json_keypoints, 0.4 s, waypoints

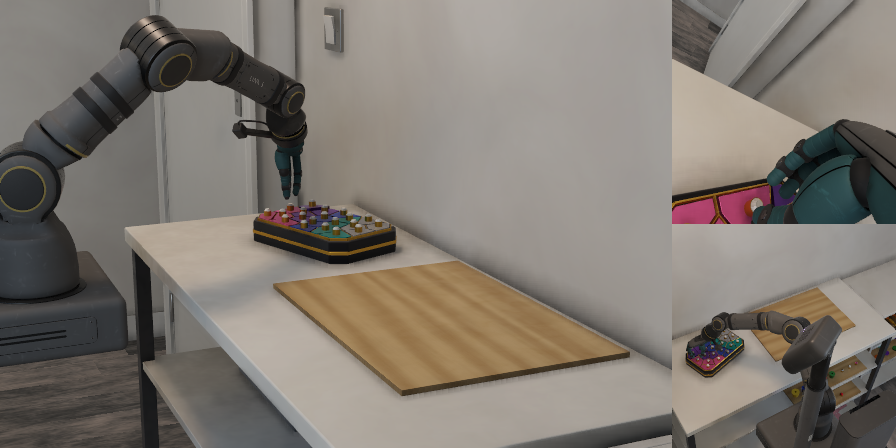R 546 250 80, 0 0 -100, 52 85 0, 18, tips 13 24 105, 18 55 106, 3 55 106. Base. Camera -118 -1612 513, 36 90 -24, 93 -38 -1
{"arm": {"points": [545.8, 249.8, 200.5, 535.8, 233.7, 80.5, 555.7, 266.1, 80.5], "thumb": [13.2, 24.1, 105.0], "index": [18.2, 54.7, 105.6], "middle": [3.3, 54.6, 105.8]}, "base": [0.0, 0.0, 0.000]}

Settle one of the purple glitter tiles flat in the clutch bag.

{"arm": {"points": [545.8, 250.0, 209.8, 535.5, 233.8, 89.8, 555.5, 266.4, 89.8], "thumb": [13.3, 24.4, 105.0], "index": [18.2, 55.1, 105.5], "middle": [3.3, 54.7, 105.8]}, "base": [0.0, 0.1, 0.000]}
